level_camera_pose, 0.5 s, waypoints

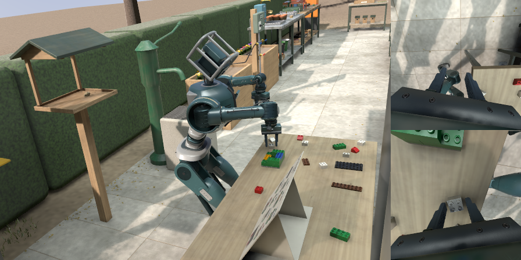R 354 893 1862, 0 100 0, -100 0 9, 46. L 348 784 2169, -1 100 0, 75 1 -67, 45. Base. Camera 917, -4 38 93, 99 10 0
R589723716500600500400500509046 L587696792499600500575501433045 B500500500

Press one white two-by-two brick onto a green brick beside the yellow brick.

R589724715500600500400500509000
